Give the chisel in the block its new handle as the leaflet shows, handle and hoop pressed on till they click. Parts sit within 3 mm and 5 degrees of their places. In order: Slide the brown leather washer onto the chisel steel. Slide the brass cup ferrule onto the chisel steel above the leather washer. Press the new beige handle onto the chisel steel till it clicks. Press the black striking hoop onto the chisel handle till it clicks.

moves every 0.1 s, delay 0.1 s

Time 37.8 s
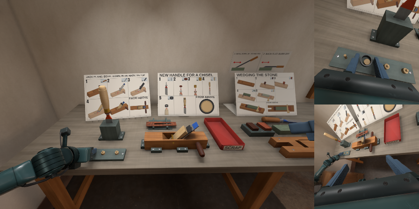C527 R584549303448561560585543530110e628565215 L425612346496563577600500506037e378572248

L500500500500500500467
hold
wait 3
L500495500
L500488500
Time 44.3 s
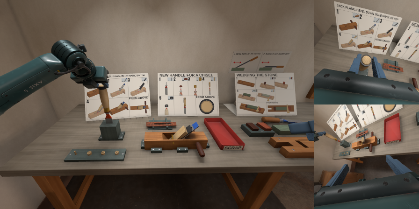C527 R584549303448561560585543530110e628565214 L440547377496563577600500506032e402542280

L500503500
L500501500
L500501500500500500516
hold
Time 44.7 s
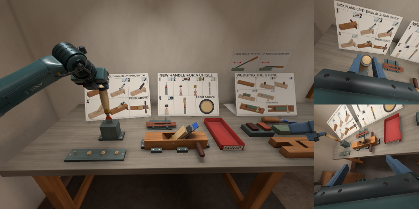C527 R584549303448561560585543530110e628565214 L440548377496563577600500506032e402543280

hold
hold
hold
hold
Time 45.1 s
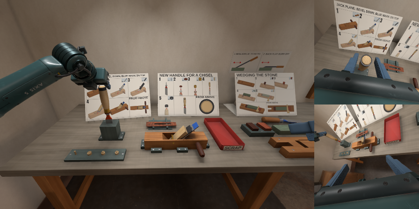C527 R584549303448561560585543530110e628565214 L440548377496563577600500506048e401543280

L501498495500500500507
L501494488500500500523
L499487478
L497481470500500500528
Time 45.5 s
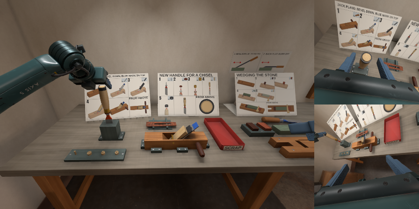C527 R584549303448561560585543530110e628565214 L440546373496563577600500506068e400543279

L493475465
L489471462500500500526
L488472464
L490475470499500501513
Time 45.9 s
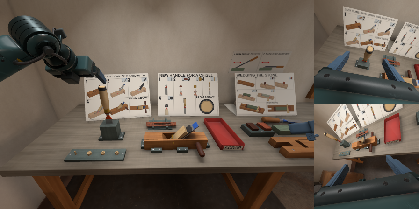C527 R583549303448561560585543530110e628565214 L437535358496563578600500506102e393539272

L493483479
L496490487
L498496494
hold
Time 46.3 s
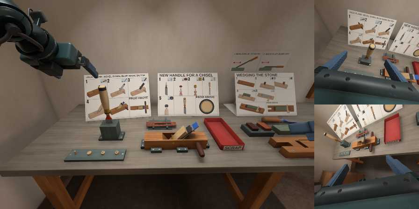C527 R583549303448561560585543530110e628565214 L434528349495563577600500506110e389536268

hold
hold
hold
hold
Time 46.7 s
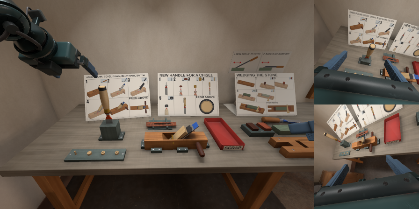C527 R584549303448561560585543530110e628565214 L434528349495563577600500506110e389535268

hold
hold
hold
hold
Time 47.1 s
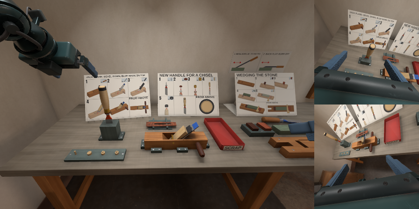C527 R584549303448561560585543530110e628565214 L434528349495563577600500506110e389535268

done
